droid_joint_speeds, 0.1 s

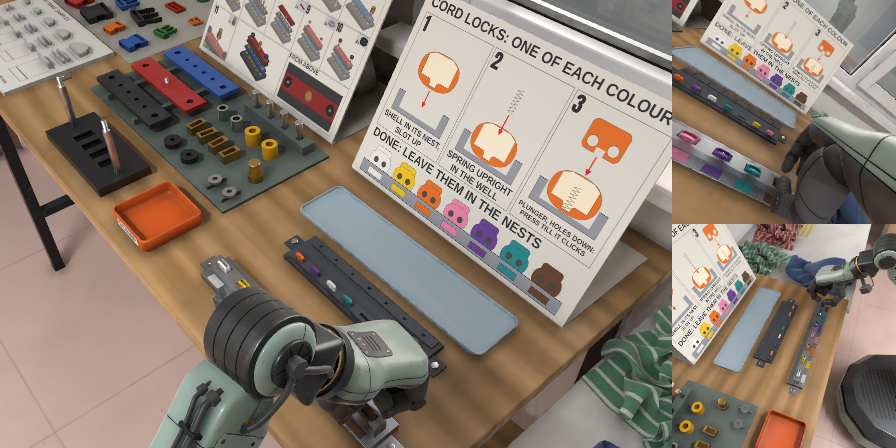R joints 7 0 127 -13 -92 17, 532 -80 41, 1 0 -100, 88 -47 1, 1, tips 22 42 128, 24 71 131, 8 54 87, -13 49 80. Torso joints 585. Base. Camera 162 -255 713, 62 36 -70, 49 -87 -1

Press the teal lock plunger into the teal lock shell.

[-0.38, 0.37, -0.49, -0.22, 0.04, 0.32, 1.00, 0.000, 0.000, 0.000, 0.000, 0.000, 0.000, 0.000, 0.000, 0.000, 0.000, 0.000, 0.000, 0.000, 0.000, 0.000, 0.00]
